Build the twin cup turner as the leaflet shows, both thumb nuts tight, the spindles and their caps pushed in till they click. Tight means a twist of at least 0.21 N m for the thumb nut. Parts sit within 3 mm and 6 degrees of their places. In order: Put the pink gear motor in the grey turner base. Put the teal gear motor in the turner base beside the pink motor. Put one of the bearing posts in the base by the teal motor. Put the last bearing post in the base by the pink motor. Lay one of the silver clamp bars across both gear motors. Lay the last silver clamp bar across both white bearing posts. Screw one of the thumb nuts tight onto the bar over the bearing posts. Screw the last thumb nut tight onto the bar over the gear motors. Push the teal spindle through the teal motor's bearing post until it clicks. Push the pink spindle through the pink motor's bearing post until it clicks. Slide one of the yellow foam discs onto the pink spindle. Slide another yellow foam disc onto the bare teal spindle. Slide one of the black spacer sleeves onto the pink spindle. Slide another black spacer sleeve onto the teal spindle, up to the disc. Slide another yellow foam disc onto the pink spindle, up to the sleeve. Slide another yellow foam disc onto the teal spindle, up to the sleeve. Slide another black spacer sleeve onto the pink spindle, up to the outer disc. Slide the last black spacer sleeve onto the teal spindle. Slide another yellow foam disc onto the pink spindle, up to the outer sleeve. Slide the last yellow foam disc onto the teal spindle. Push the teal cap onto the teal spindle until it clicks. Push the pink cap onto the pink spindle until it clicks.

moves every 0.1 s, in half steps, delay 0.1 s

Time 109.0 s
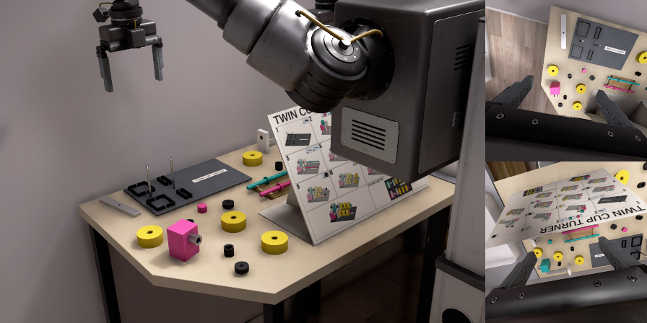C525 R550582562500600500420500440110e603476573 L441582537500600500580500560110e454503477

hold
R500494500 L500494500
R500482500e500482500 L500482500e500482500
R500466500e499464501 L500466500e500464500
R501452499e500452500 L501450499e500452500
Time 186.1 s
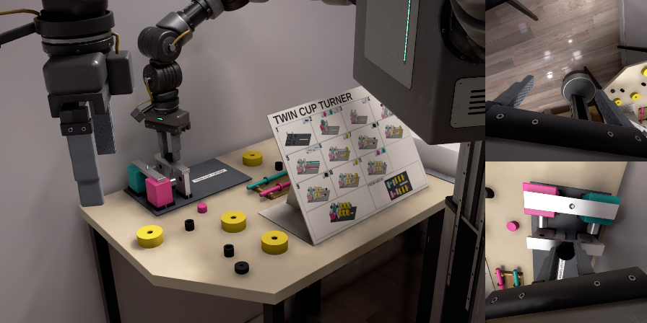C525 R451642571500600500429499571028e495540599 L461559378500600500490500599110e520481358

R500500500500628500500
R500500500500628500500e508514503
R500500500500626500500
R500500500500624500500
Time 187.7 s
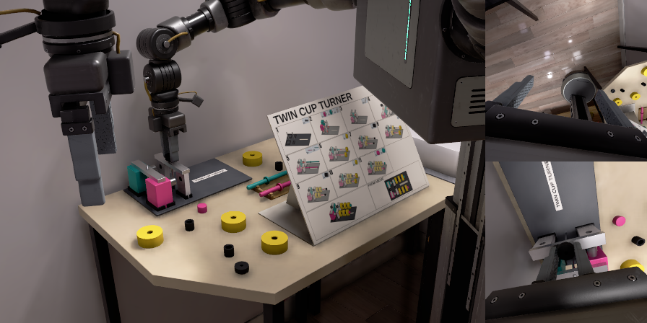C525 R451642571500600499538499408028e499551600 L462559378500600500490500599110e520480358

R498500499500626500500
R498500499500624500500
R498500499500618500500
R500500500500578500500
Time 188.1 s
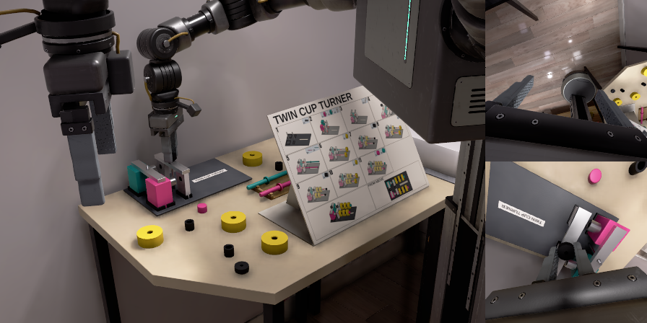C525 R451642571500600499455499411028e500553601 L461559378500600500490500599110e520480358

R500500500500532500500
hold
hold
R498500499500492500511e494492498
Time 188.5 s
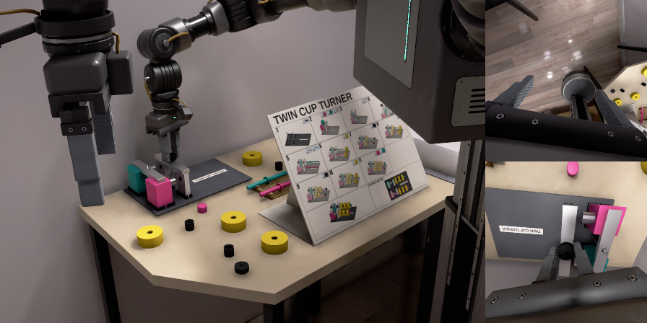C525 R451642571500600499443499418028e500554601 L462559378500600500490500599110e520480358

R498500499500478500500
R498500499500440500500
R500500500501402498500
R500500500500380500500
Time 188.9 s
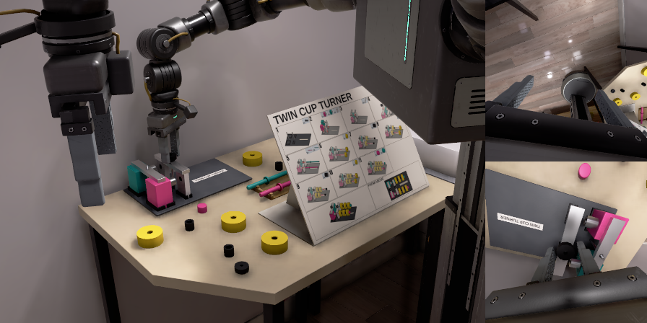C525 R451642571500600499477499403039e499552600 L461559378500600500490500599110e520480358

R502500501500374500500
R502500501500376500500e494480498
R500498500500374500500
R500498500502376501500
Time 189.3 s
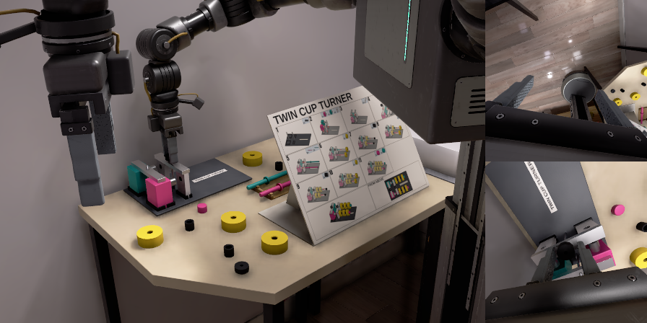C525 R451642571501600500560499420039e498548600 L461559378500600500490500599110e520480358

R500500500500376500500
R500500500500376500500e494480498
R500500500500376500500
R503500500500374500500
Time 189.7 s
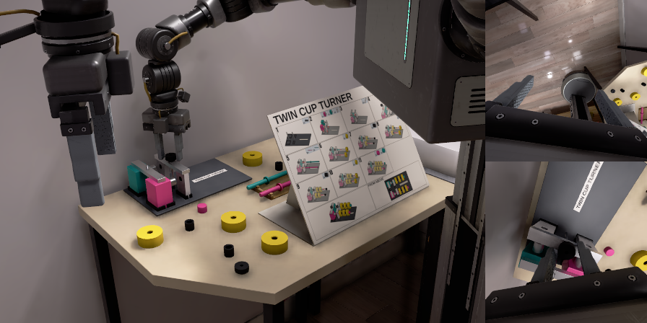C525 R451642571500600500600500494039e497545599 L461559378500600500490500599110e520480358

R501500498500376500500
R500498500500376500500
R500498500500374500500e495476496
R500500500500376500500
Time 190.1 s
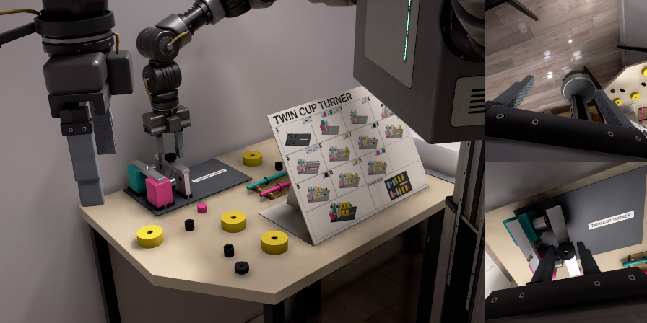C525 R451642571500600500569499572039e496542599 L461559378500600500490500599110e520480358

R500500500500376500500
R500500500500376500500
R500498500500376500500e492476494
R500500500500376500500
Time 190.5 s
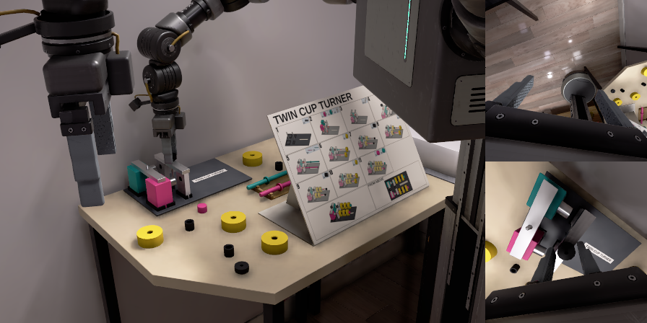C525 R451642571500600501490499599039e494538598 L461559378500600500490500599110e520480358

R500500500500376500500
R500500500498376499500e501492498
R500498500500374500500
R502500501500376500500e503500502
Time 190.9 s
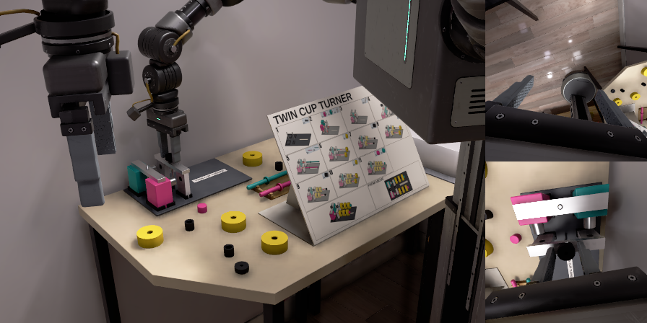C525 R451642571500600500418500557039e493535597 L461559378500600500490500599110e520480358

R500500500500374500500
R502500501500376500500
R498498499500384500500
R501498498500424500500
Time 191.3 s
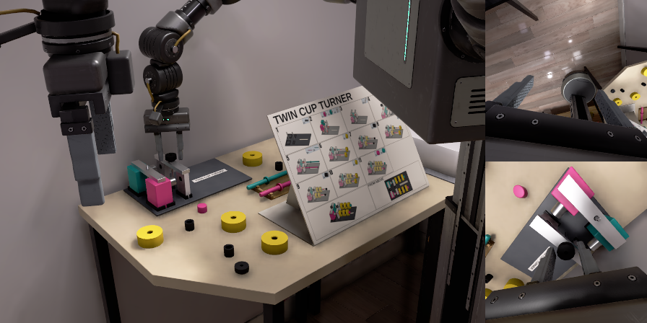C525 R451642571499600500403499475039e493533596 L461559378500600500490500599110e520480358

R500500500500468500500
R500500500
hold
hold
R500500500500548500461
